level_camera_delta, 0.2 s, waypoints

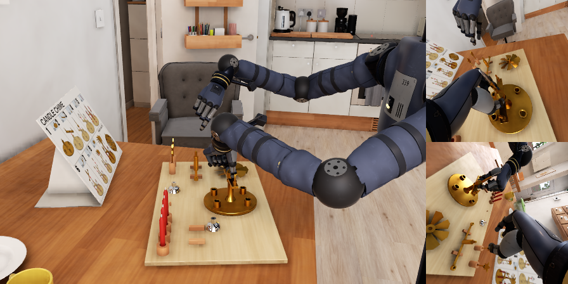R -26 407 1256, -43 90 -2, -10 -8 -99, 19, tips 15 23 124, 16 70 125, 7 43 75, -10 40 66, -21 39 59. L 53 481 1055, 23 96 16, 37 6 -93, 9, tips 16 -30 124, 15 -63 125, 7 -44 64, -10 -41 57, -21 -41 52. Base. Camera 592, 0 35 94, 100 -1 0

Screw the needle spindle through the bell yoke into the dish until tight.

R500500500500500500501t500500500i500500500m500500500r500500500l500500500 L500500501500545500491t500489497i502514496m500500499r500500499l500500499 B500500500
